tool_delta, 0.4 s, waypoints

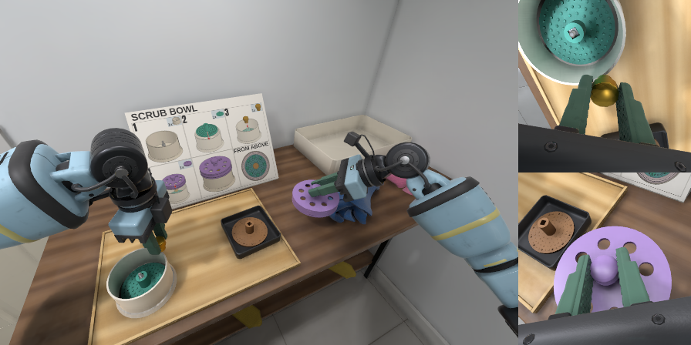R 145 375 428, -72 62 31, 39 -1 92, 24. L -209 389 278, 0 100 1, 4 -1 100, 25. Base. Camera 1303, 0 60 80, 100 0 0

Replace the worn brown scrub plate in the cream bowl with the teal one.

R501500500500501500476 L532459504500500481475 B500500500
